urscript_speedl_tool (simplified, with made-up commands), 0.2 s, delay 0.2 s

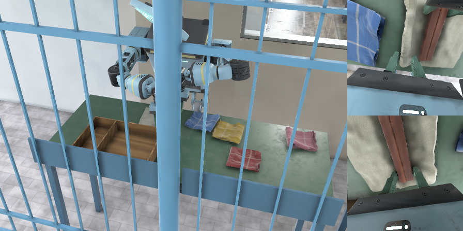R -63 1151 1559, 0 100 3, 98 1 -18, 44. L 21 1125 1657, -5 100 -5, -95 -4 30, 34. Base. Camera 1170, 0 58 82, 100 0 0

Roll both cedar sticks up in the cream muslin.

right: speedl(in_tool([-0.004, 0.001, -0.052, 0.00, 0.00, 0.00]), a=5)
right: rq_move(153)
left: speedl(in_tool([-0.002, 0.003, 0.000, 0.02, 0.01, -0.30]), a=5)
left: rq_move(177)
set_base([0.000, 0.000, 0.00])
